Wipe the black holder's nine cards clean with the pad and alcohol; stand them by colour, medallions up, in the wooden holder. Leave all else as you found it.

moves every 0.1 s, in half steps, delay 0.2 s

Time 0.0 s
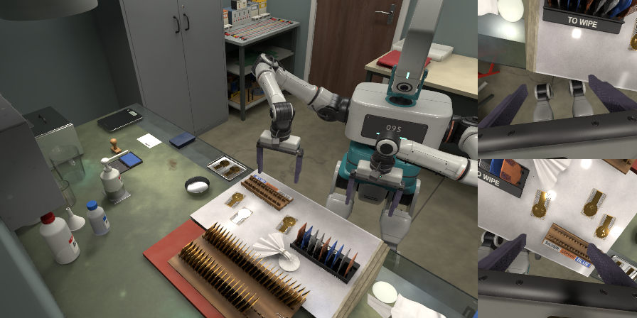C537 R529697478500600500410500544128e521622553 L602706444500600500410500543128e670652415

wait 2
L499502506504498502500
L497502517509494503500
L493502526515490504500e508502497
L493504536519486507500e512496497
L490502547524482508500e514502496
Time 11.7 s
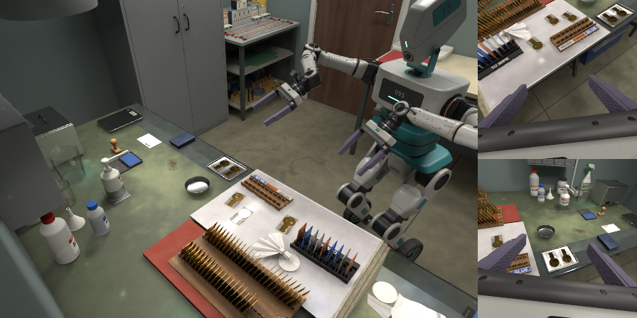C537 R515673550416547473470500595128e583642642 L598698496434573482473500596128e685645446

B500500497
B500500486
B500500470
R499500503 L499500503 B500500454
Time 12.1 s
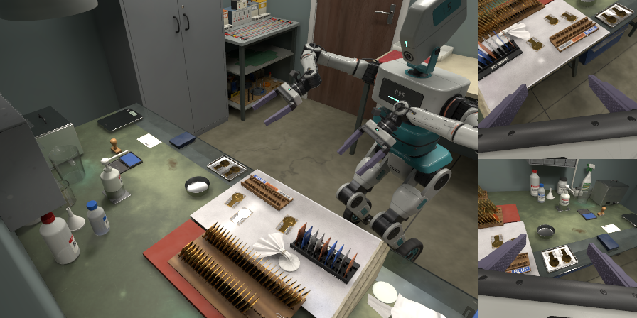C537 R515673552416547474470500595128e584642643 L598698497434573483474500597128e685645446

R499500506 L498500504 B500500443
B500500436
B500500433
B500500435
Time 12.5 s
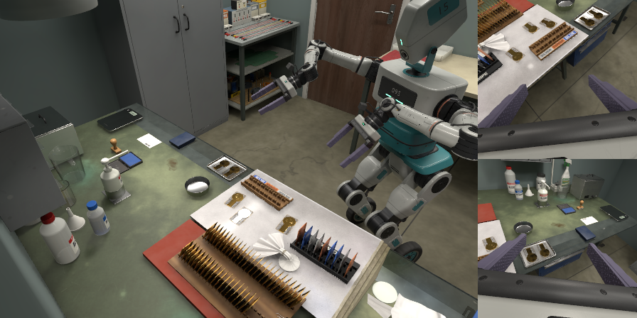C537 R513674579413547487485500599128e593642657 L587698513432573492489500599128e668645449

B500500442
B500500454
B500500468
R501500497 L501500497 B500500484
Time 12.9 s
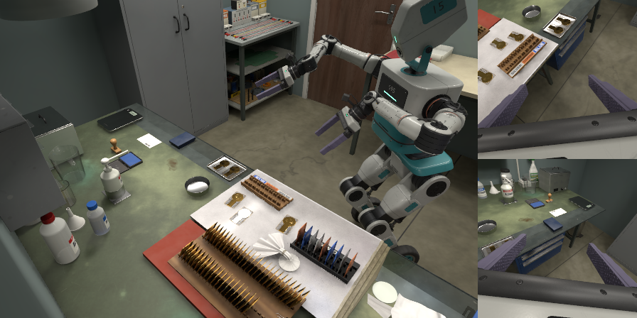C537 R517674614412547503504500600128e611642676 L577698535432573505508500600128e643645457

R499500496 B503500492
L501500497 B511500487
B522500474
L497502502 B532499461
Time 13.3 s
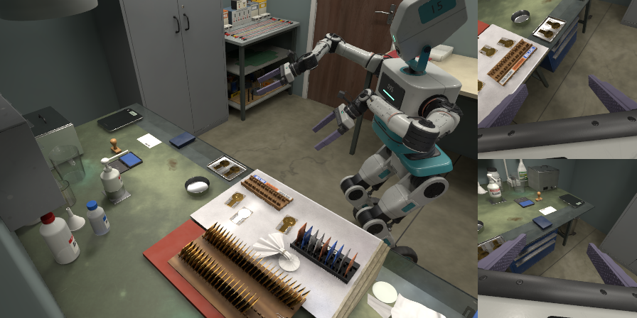C537 R518673622412547508509500600128e617642681 L574698540432573509513500599128e635645461

R498502504 B540498449
B547497440
R499502503 L499500503 B553497433
B557497428
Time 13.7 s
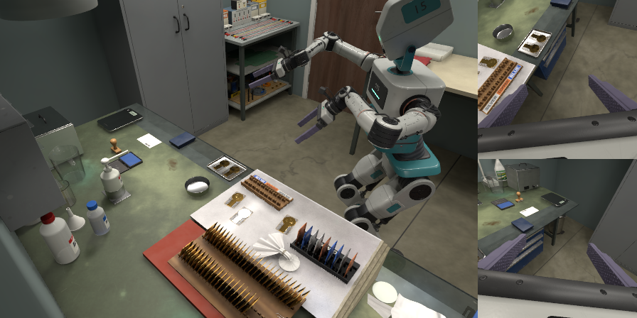C537 R511673645414547520522500598128e616642688 L555698556434573518526500597128e610645468

R499502503 B558496426
B558495426
B557496428
B553497432
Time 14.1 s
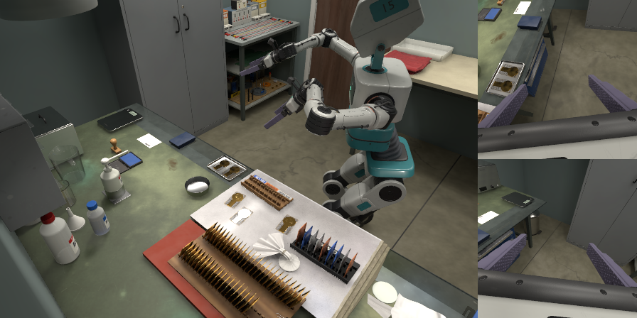C537 R505674685420547538543500590128e618642703 L529698588440573532546500589128e563645489

B548497438
R502498499 B541497447
B533498458
R501498497 B524500469
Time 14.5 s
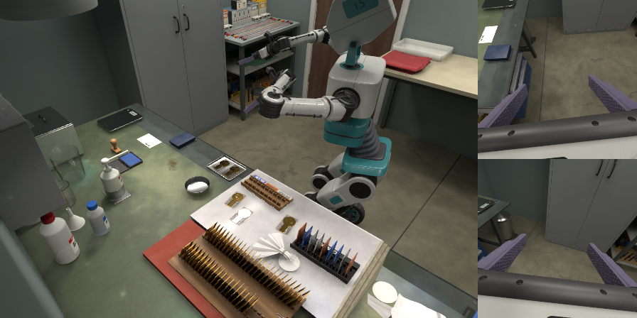C537 R508674721429547553560500580128e623642717 L512698622447573543563500577128e524645519

R499498496 L501498497 B514500482
hold
R501498497 L501498497 B503500506
B508500516
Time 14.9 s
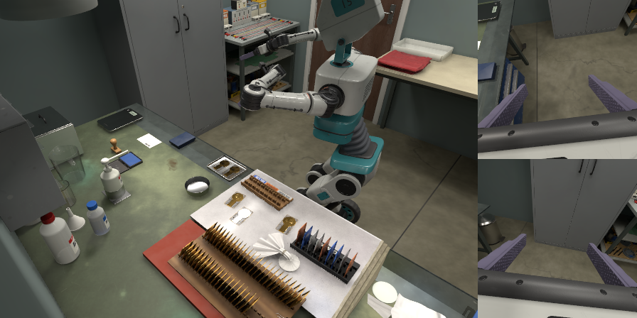C537 R511674736434547559566500575128e626642723 L507698637451573547569500572128e508645536

L497502499 B516501525
R496502501 L497504499 B522501534
R496500498 B527501542
B531501550
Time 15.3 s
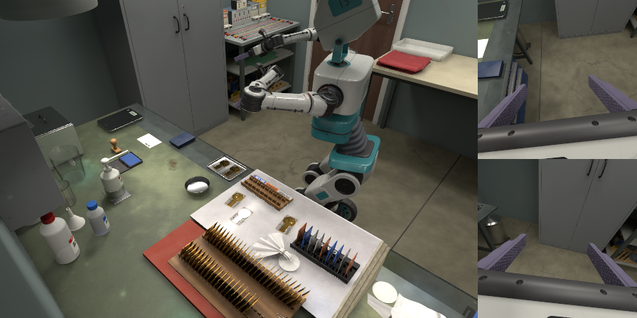C537 R499674731431547555562500578128e617642725 L501698632448573544565500576128e508645533

L499500498 B535502557
R497502499 B539502564
B542503569
B545503573
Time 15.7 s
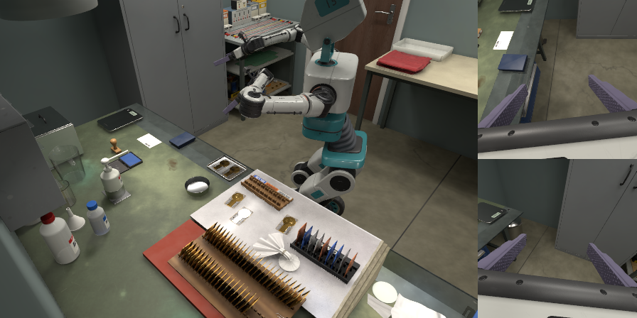C537 R466673715423547543549500587128e585642728 L484698617442573536552500585128e506645522

B547503576
R499498498 B548503578
B548504580
B548504580
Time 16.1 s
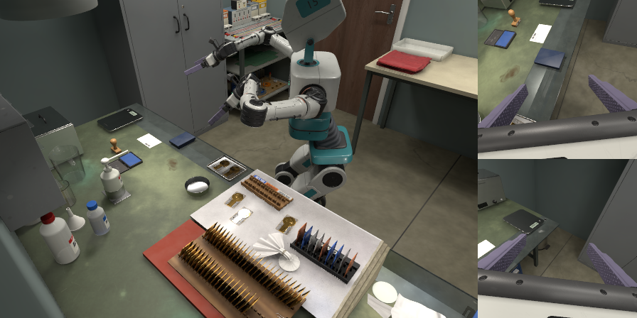C537 R424674684415547524528500596128e538642724 L463698593435573522532500595128e507645505

B548504578
B546503575
B544503572
B541503568
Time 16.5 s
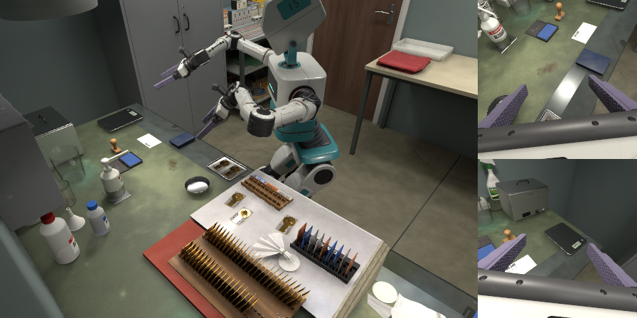C537 R388673641412547503504500600128e489642707 L449698563432573505508500600128e513645488

B538502562
R501500502 B534501555
B529501548
B524501540
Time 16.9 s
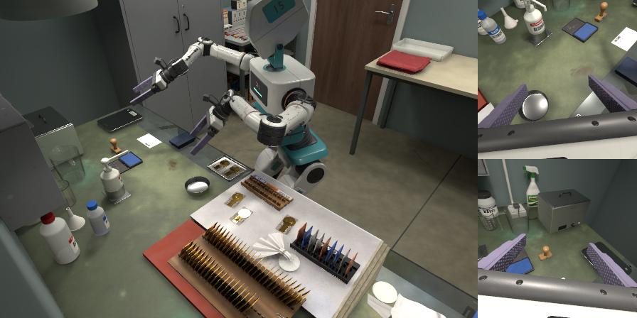C537 R367673600413547486483500599128e452642684 L443698535432573492487500599128e521645475

B519501531
R501500502 B514500522
R501500504 L499500503 B508500513
hold
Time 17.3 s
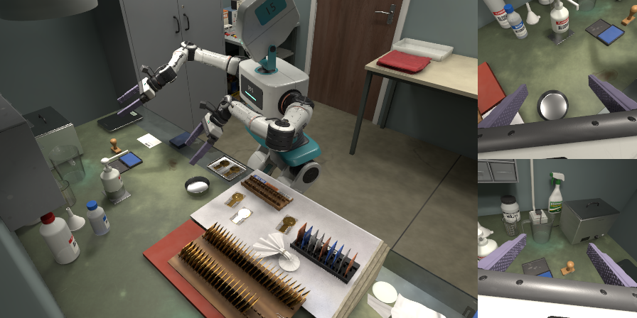C537 R359674575415547476472500596128e432642667 L442698519434573484476500597128e527645468

L499498503
R501498502
hold
hold
